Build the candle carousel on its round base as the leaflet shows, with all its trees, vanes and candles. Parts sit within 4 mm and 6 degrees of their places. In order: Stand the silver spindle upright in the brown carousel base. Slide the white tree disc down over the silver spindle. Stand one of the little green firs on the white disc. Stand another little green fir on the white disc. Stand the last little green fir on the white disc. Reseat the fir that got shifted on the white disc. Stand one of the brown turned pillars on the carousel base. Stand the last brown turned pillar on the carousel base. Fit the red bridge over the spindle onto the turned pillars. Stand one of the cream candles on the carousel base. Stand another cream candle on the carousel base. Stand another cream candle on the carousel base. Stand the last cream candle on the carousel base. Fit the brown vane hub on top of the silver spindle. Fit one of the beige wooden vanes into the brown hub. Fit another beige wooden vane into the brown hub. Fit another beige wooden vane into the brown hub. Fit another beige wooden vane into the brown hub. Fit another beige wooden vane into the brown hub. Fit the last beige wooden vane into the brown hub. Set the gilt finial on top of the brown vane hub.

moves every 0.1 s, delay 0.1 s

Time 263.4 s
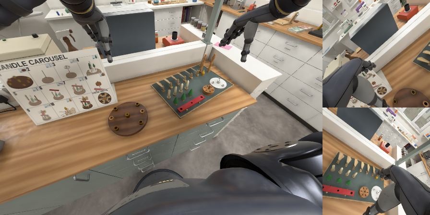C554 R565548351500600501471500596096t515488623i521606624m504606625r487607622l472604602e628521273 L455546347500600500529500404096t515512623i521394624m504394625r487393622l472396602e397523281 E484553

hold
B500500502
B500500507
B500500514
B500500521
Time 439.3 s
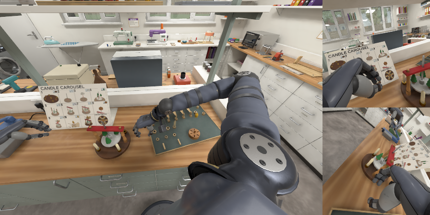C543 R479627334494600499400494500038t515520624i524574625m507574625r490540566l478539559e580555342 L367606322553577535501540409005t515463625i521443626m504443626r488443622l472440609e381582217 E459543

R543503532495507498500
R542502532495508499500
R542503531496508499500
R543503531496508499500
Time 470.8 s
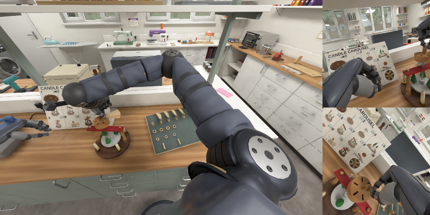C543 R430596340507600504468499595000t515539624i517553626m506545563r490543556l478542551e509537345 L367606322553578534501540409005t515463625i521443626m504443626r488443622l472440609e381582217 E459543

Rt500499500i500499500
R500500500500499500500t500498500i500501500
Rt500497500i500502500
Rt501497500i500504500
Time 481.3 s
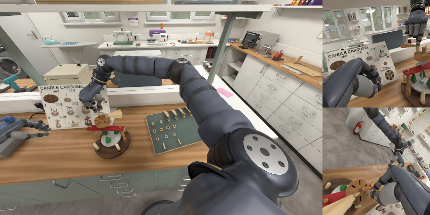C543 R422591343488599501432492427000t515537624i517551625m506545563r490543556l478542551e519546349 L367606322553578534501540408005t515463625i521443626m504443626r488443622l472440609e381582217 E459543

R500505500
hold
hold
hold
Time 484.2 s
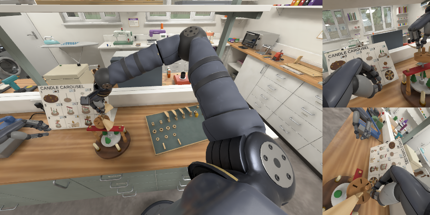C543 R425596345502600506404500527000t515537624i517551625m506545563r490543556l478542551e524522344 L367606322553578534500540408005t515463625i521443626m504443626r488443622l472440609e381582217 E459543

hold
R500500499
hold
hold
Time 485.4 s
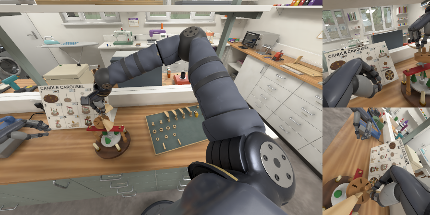C543 R425596345502600506403500526000t515534625i517552626m506545563r490543556l478542551e524522344 L367606322553578534501540408005t515463625i521443626m504443626r488443622l472440609e381582217 E459543

Ri499510500m500498507r500499504
Rt500499500i499508500m500498507r500498507l501498505e501504502
Rt500503500i500502498m500499507l501499503e504515507
Rt500504500i500500499m500500505r500500504l501498504e507526511
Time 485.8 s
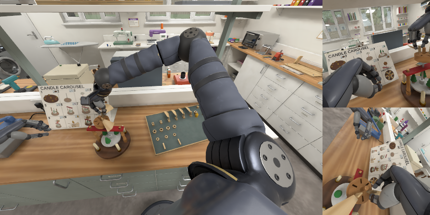C543 R425596345502600506403500526007t515530624i516560626m507543570r490541561l478540555e524523345 L367606322553578534501540409005t515463625i521443626m504443626r488443622l472440609e381582217 E459543

R501501500m500500502r500500502l501498503e506530511
Rm500500502r500500502e505530509
Rr500500502l500500502e505531508
R500500499500499499500r500500502e501530506
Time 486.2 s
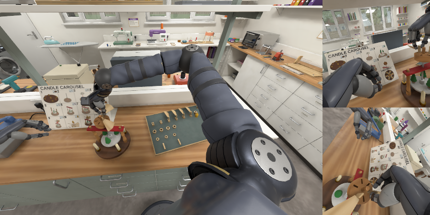C543 R425596345502600506403500526003t515533625i516560625m507543574r490541564l479538558e526534349 L367606322553578534501540408005t515463625i521443626m504443626r488443622l472440609e381582217 E459543

Re502531505
Rr500499501e499530503
R500500500e499531502
Re499530501 Le500499500
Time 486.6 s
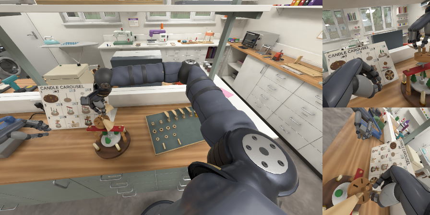C543 R425596345502600506403501525003t515533625i516560625m507543574r490540566l479539559e527547351 L367606322553578534501540408005t515463625i521443626m504443626r488443622l472440609e381582217 E459543

hold
hold
hold
hold
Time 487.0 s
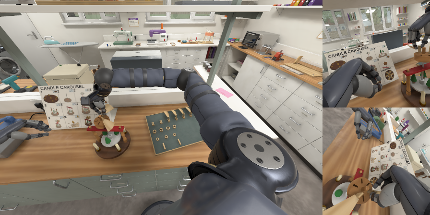C543 R425596345502600506403501525003t515533625i516560625m507543574r490540566l479539559e527555351 L367606322553578534501540408005t515463625i521443626m504443626r488443622l472440609e381582217 E459543

R504490501t500492500i499508500
R512481505500498500500i499509500
R527481511499496500500t500493500
R541488517499494500500
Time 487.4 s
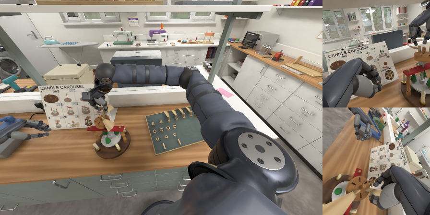C543 R429591346502600506403501523013t515527625i515567625m507543574r490540566l479539559e529554352 L367606322553577534501540408005t515463625i521443626m504443626r488443622l472440609e381582217 E459543

R547501519499492500500
R547514519499492500500
R544523518499492499500
R542526517499492499500
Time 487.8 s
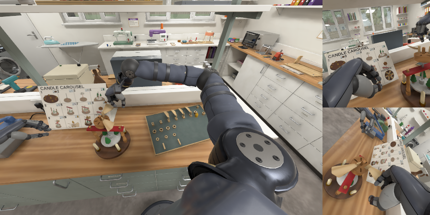C543 R448594354502600505401501513015t515525625i515569625m507543574r490540566l479539559e548556352 L367606322553578534500540408005t515463625i521443626m504443626r488443622l472440609e380582217 E459543

R541527517499492499500
R542527517499492499500
R542527517499492499500
R542528517499493500500
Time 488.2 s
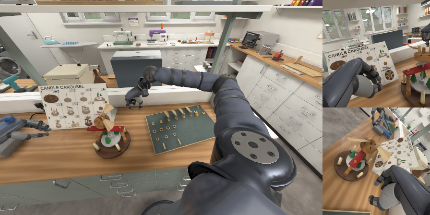C543 R466605362502600504400502500016t515525625i515569625m507543574r490540566l479539559e565560348 L367606322553578534501540409005t515463625i521443626m504443626r488443622l472440609e381582217 E459543

R541528517499493500500
R542527518499492499500
R542527518499492499500
R542527517499492499500
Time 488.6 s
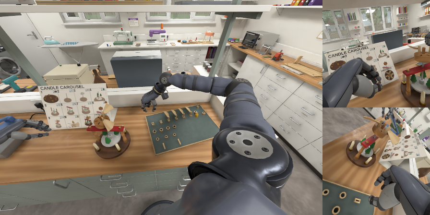C543 R485617369503600503401503489016t515525625i515569625m507543574r490540566l479539559e578562342 L367606322553578534501540409005t515463625i521443626m504443626r488443622l472440609e381582217 E459543

R542527517499492500500
R542527517500492500500
R541527517500492499500e508499495
R539526516499493499500
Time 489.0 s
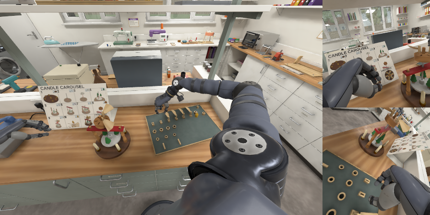C543 R503629377503600502403503478016t515525625i515569625m507543574r490540566l479539559e585563338 L367606322553578534501540408005t515463625i521443626m504443626r488443622l472440609e381582217 E459543

R529523512500495500500
R519519507500496499500
R509511504
hold
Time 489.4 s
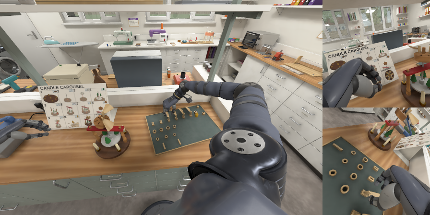C543 R514638381503600501404504471016t515525625i515569625m507543574r490540566l479539559e586563337 L367606322553578534500540408005t515463625i521443626m504443626r488443622l472440609e381582217 E459543

hold
hold
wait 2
R499499500
hold
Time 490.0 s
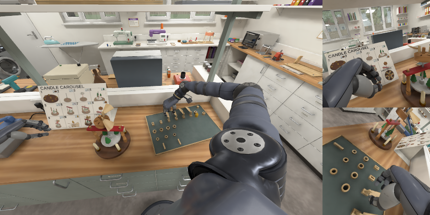C543 R514639382504600501405504471016t515525625i515569625m507543574r490540566l479539559e585564338 L367606322553578534501540408005t515463625i521443626m504443626r488443622l472440609e381582217 E459543

hold
hold
R500505500t500507500i500495500
R500511500500501501500
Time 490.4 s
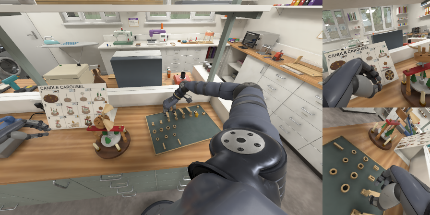C543 R514639382504600501405504471015t515525625i515569625m507543574r490540566l479539559e585564338 L367606322553578534501540408005t515463625i521443626m504443626r488443622l472440609e381582217 E459543

R500513500t500506500i500495500
R500511501t500505500i500495500
R500509500t500505500i501495500
R500506500t500505500i501494500
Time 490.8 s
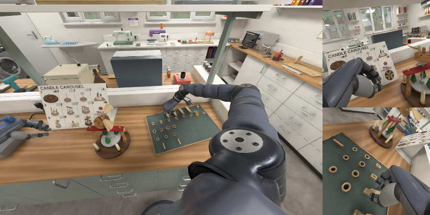C543 R514644382503600501404503471004t515533625i515562626m507543574r490540566l479539559e584566338 L367606322553578534500540408005t515463625i521443626m504443626r488443622l472440609e381582217 E459543

Rt500505500i501494500
Rt500505500i500495500
Rt500505500i500494500
hold
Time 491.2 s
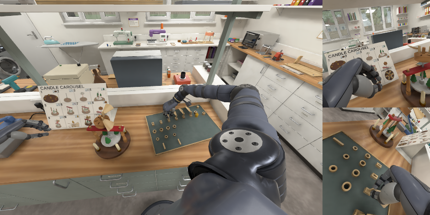C543 R514645382503600501404503471000t515539625i516556626m507543574r490540566l479539559e584566338 L367606322553578534501540408005t515463625i521443626m504443626r488443622l472440609e381582217 E459543

Rt501506498i501494498m500500499r500500499
Rt501510496i502491496m500500497r500500497l501501498
Rt501511496i502491496
Rt501512496i502489496m500500497r500500497l501501497
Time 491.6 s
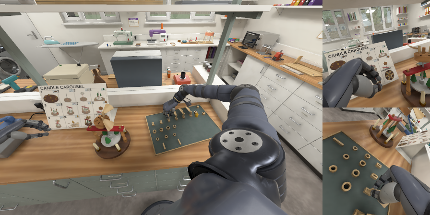C543 R514645382503600501404503471000t515540625i516555626m507543572r490540565l479539558e584566338 L367606322553578534501540408005t515463625i521443626m504443626r488443622l472440609e381582217 E459543

R500498500t501511497m500500497r500500497
R500495500m500500497r500500497l500500498
R500489500m500500497r500500497l500500498
R500484500
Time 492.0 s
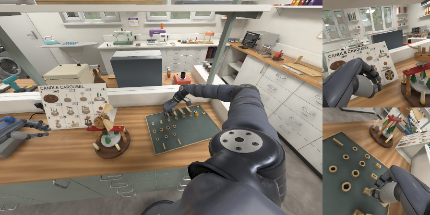C543 R514643382503600501404503471000t515541625i517555626m507543569r490540561l479540555e584566338 L367606322553578534501540408005t515463625i521443626m504443626r488443622l472440609e381582217 E459543

R500480500m500500497r500501497l500501498
R500480499
R500488499m500500497r500501497l500501498
R500496500
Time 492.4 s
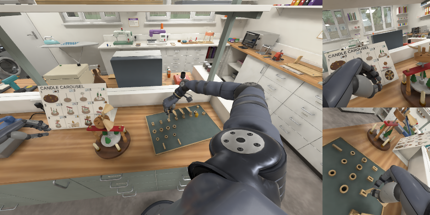C543 R514636382503600501404503471000t515541625i517555626m507543566r490541558l478541553e586563337 L367606322553578534501540408005t515463625i521443626m504443626r488443622l472440609e381582217 E459543

hold
Rm500501498r500501499l500501499
R499499499
R491491496500499500500
